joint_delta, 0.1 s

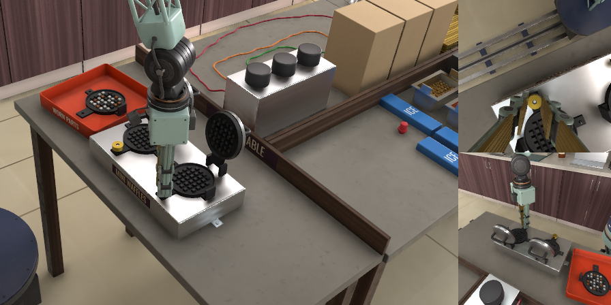R joints -19 43 119 0 18 153, 658 211 39, 0 0 -100, -72 69 0, 26. Torso joints 158. Base. Camera 1351 -632 1045, -41 66 -63, 80 60 10

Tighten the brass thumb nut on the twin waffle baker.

R500500500501500515474 B500500500
